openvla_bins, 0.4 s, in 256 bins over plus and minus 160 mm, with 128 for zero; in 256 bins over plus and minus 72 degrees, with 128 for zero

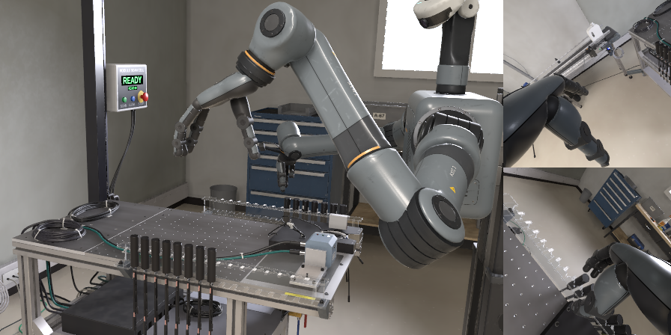R 110 64 1826, 0 98 18, 6 -18 98, 54, tips 17 11 123, 27 82 124, 6 82 125, -13 40 64. L -54 -31 864, -3 98 21, 97 8 -21, 96, tips 17 13 122, 29 -106 123, 6 -107 125, -18 -107 121. Base. Camera 570, 3 -98 -21

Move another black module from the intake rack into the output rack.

97 126 55 122 77 114 148 128 128 128 128 128 128 128 128 128 128 128 129 128 128 128 128 128 128 255 128 128 128 128 128 128 128 128 128 128 128 128 128 128 128
